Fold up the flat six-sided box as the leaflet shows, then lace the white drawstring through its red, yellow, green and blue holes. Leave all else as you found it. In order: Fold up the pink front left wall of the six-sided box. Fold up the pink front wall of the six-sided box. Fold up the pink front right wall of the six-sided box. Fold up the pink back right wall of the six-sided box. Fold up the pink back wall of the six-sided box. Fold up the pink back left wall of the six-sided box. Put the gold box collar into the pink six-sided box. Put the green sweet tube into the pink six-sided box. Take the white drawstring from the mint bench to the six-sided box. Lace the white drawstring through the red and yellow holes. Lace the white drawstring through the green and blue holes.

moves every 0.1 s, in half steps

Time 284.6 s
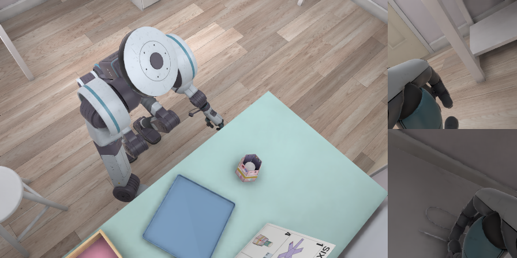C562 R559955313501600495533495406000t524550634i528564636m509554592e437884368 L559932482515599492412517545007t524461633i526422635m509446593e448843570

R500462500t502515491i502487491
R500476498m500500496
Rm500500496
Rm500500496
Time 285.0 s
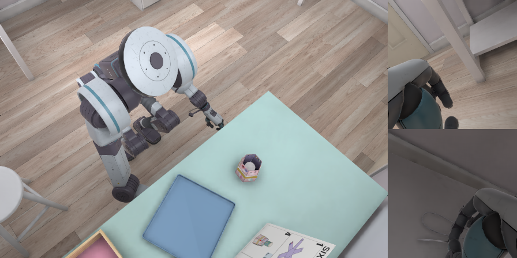C562 R559951313501600495533495406000t525550634i529564635m509554586e436884368 L559932482515599492412517545007t524461633i526422635m509446593e448843570

Rm500500496
Rm500500496
Rm500500496
Rm500500496 B495500500
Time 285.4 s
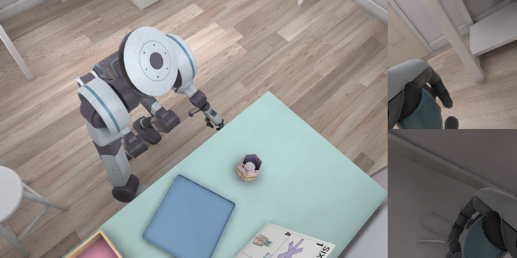C562 R559951313501600495533495406000t525550634i529564635m509554581e437884368 L559933482515599492412517545007t524461633i526422635m509446593e448843570

Rm500501497 B487500500
B477500500
Rt502514492i501487492m500502499 B467500500
B459500500
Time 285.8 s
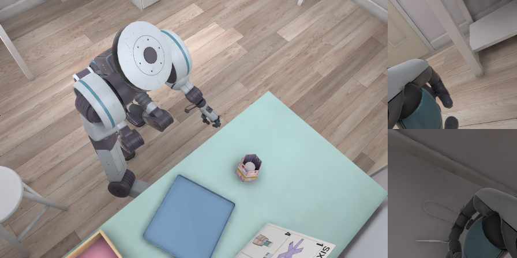C562 R551951321501600495533495406000t524550633i529564635m509556579e431884374 L552933490515599492412517545007t524461633i526422635m509446593e442843577

B451500500
B445500500
B439500501
B435500501
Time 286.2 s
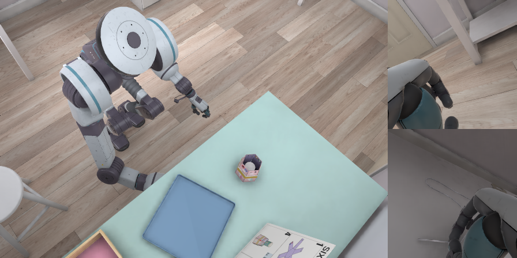C562 R535951339501600495533495406000t524550634i529564635m509556579e415884391 L535933508515599492412517545007t524461633i526422635m509446593e426843593

B432500500
B431500500
B431500500
B431500500
